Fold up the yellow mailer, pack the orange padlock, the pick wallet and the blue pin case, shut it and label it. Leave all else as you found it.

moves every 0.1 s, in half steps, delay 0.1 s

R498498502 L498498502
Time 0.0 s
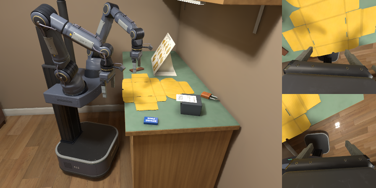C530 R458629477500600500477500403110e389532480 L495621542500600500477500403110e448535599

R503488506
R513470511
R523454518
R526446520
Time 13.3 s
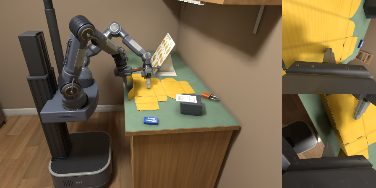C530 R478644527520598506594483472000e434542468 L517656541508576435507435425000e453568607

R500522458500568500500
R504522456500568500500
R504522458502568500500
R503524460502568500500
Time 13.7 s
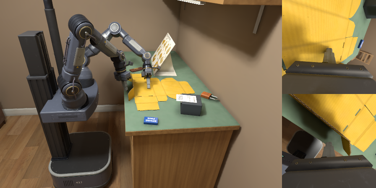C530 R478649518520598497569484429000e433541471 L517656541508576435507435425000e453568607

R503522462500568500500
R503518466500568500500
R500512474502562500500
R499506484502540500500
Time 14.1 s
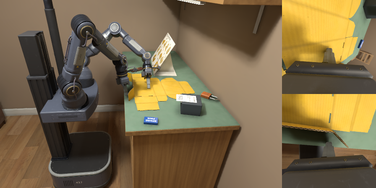C530 R479654510516598488526484405000e434541474 L517656541508576435507435425000e453568607

R499502494
hold
hold
hold
R522504480508498495500
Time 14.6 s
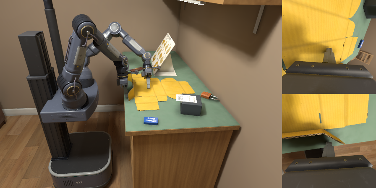C530 R479655508514598487509485402000e435541475 L517656541508576435507435425000e453568607

R545508464517496491500
R555506463523496492500
R556502477524496496500
R555500491526498502500
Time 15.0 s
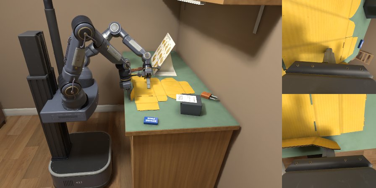C530 R487656503518598497511495401000e435542469 L517656541508576435507435425000e453568607

R552498504523498510500
R548498520521498516500
R543498532516498519500e557536487
R534500545510498523500
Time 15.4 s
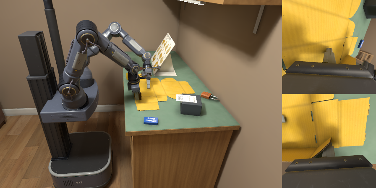C530 R498656503511598514512513402000e442547463 L517656541508576435507435425000e453568607

R521500554504498524500
R507500557496496524500
R496498550492498521500
R484498545487498517500
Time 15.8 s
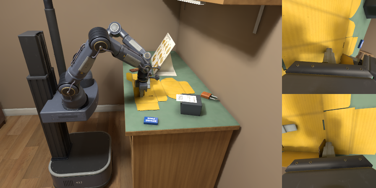C530 R503656514493598517511518402000e454554466 L517656541508576435507435425000e453568607

R472500542483498515500
R461500535481498510500
R458500525482498504500
R471498512488500501500
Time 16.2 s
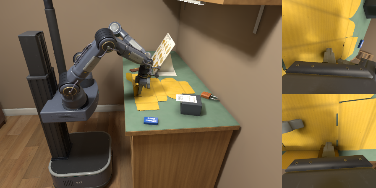C530 R498656522482598505511507401000e458556476 L517656541508576435507435425000e453568607

R486500503496500502500
hold
R500500498502500500500
R519498488510500499500
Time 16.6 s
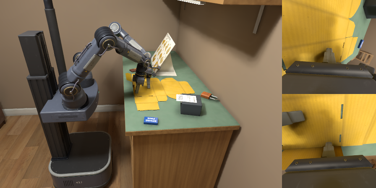C530 R495656524481598500511502401000e457555479 L517656541508576435507435425000e453568608

R540496475518502496500
R542494459523502488500
R530488450522502482500
R513466443516502475500
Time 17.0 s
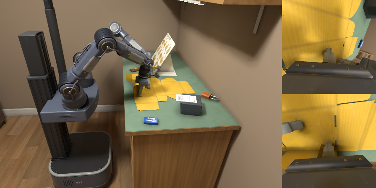C530 R501655519485598511510513401000e457556473 L517656541508576435507435425000e453568608

R497442446506502474500
R487420467491502483500
R485416493478500496500
R489442517474500502500
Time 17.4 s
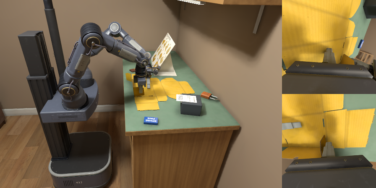C530 R502644509501599516512515402000e444548463 L517656541508576435507435424000e453568608

R492480527476500502500
R500510522486500501500
R509518513
R516516505
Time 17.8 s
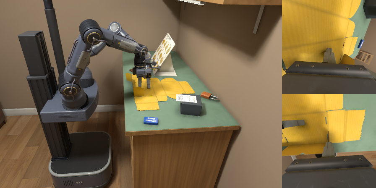C530 R501638513500600500512500401000e444546470 L517656541508576435507435425000e453568607

R520510504
R520506504
R520500500
R531488491
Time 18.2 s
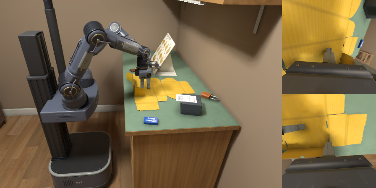C530 R505640514500600500512500401000e448549472 L517656541508576435507435425000e453568608

R544484480
R565502467
R580526457500500496500
R586540451
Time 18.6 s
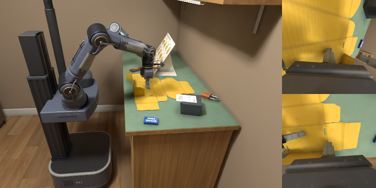C530 R514639511500600500512500401000e452552472 L517656541508576435507435425000e453568607

R584542451501500494500
R578544456501500494500
R567546464501500494500
R548548476501500494500
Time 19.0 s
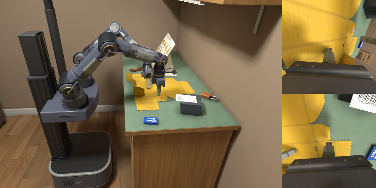C530 R532648501503600500512500401000e463561472 L517656541508576435507435425000e453568608

R525542486501500494500
R511526493
hold
hold
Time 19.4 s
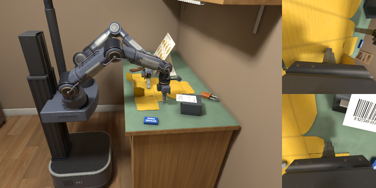C530 R540657497506600501512500401000e468567472 L517656541508576435507435425000e453568608

R498498500500500498500
hold
hold
R497504506
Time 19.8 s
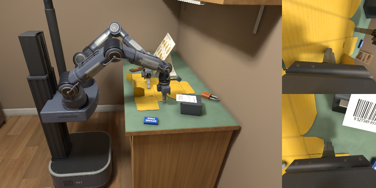C530 R540657497507600501512500401000e468567472 L517656541508576435507435425000e453568608

R497508510500502500500
R497506514
R497500512e504506500
R497496510
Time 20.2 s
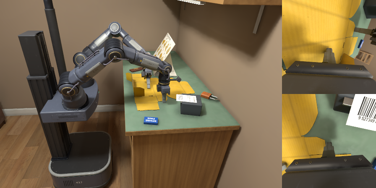C530 R540658498507600501511500401000e468568473 L517656541508576435507435425000e453568608

R497492506
R497486508
R497482508
R497474510
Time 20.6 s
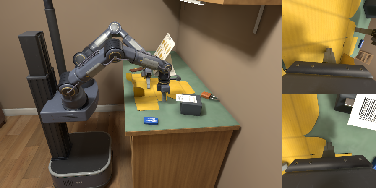C530 R539657499507600500511499401000e468567472 L517656541508576435507435424000e453568607

R497468514
R496462520
R494460528
R492460542
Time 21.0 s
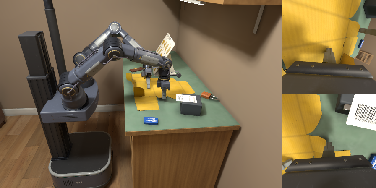C530 R539651501507600500511499401000e467565473 L517656541508576435507435424000e453568607

R491464553504498500500
R491478563508498501500
R490496567510498501500
R492510566512500501500
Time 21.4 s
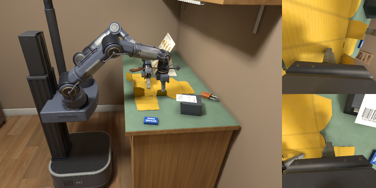C530 R538643510507600502511501401000e465564477 L517656541508576435507435425000e453568607

R493522560512500501500
R492532551512500501500
R492538542510500501500 L492512497
R495540530 L492500497
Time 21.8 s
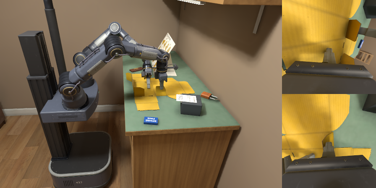C530 R537647523506599510512510401000e467566480 L517656541508576435507435425000e453568608

R496536520 L494488503506500503500
R497530512 L501480536518500502500
R497522506 L514476573530500501500
L523484602536498501500
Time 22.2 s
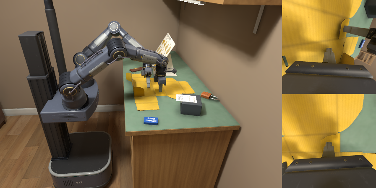C530 R536655528506599513512512401000e470569483 L517654544507579440508439421000e452566606

R496510500 L528494617538498501500
L530500625538498501500
L529500627540498499500
L526502619540498499500
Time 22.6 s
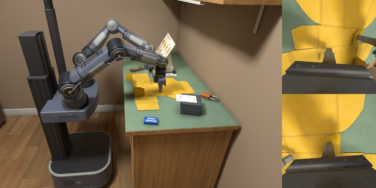C530 R536656528506599513511512401000e470569483 L522652567507593463509462408000e450562603

L523506604538498501500
L519518584538498501500
L513526557536498499500
L506520529524500498500
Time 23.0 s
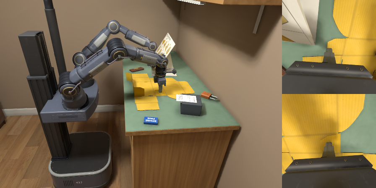C530 R536656528506599513511512401000e470569483 L528654590507599490511489401000e452564600

hold
hold
hold
hold
hold
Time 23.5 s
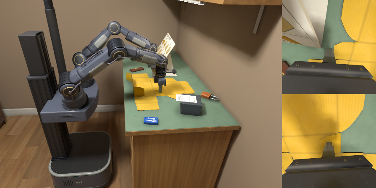C530 R536656528506599513512512401000e470569483 L528657594507600501511500401000e453564596

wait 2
L496504496
L497508492500498500500
L499506488
L499500486
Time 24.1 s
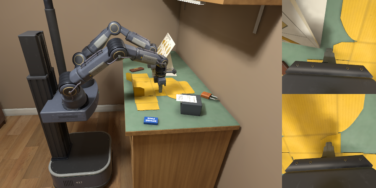C530 R536656528506599513512512401000e470569483 L528658593507600501512500401000e454564596

L499496488
L499492494
L499486494
L499480492
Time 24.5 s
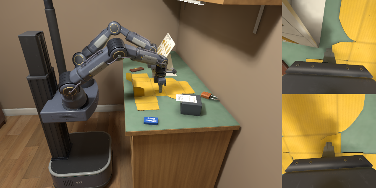C530 R536656528506599513512512401000e470569483 L528657592507600501512500401000e453564595

L499474490
L499470488
L500464480
L502458472
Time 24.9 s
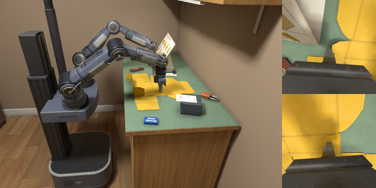C530 R536656528506599513512512401000e470569483 L528652591507600501512500401000e452562595

L504460458
L505464446
L506478434492502499500
L506496430488502499500
